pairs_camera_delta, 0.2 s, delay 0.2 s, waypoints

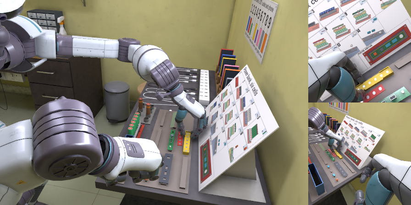R -50 168 523, -16 68 72, 93 -14 33, 11, tips 24 36 133, 26 80 135, 9 54 92. L 133 117 912, -6 86 50, -98 -14 14, 17, tips 21 -38 153, 30 -75 155, 5 -76 155. Base. Camera 578, 4 -87 -50

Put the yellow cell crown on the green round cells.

R: position x=+1 y=+0 z=+1 rotation rx=+0.1 ry=+0.5 rz=+0.0 grip=+1 thumb thumb_x=+0 thumb_y=-1 thumb_z=+0 index index_x=+0 index_y=+0 index_z=+0 middle middle_x=+0 middle_y=+0 middle_z=+0 | L: position x=-7 y=-10 z=-5 rotation rx=+0.0 ry=+0.0 rz=-0.1 grip=-15 thumb thumb_x=+1 thumb_y=-10 thumb_z=-3 index index_x=+0 index_y=+7 index_z=-2 middle middle_x=+0 middle_y=+4 middle_z=-2 | base forward=+0 left=+0 turn_left=+0.0
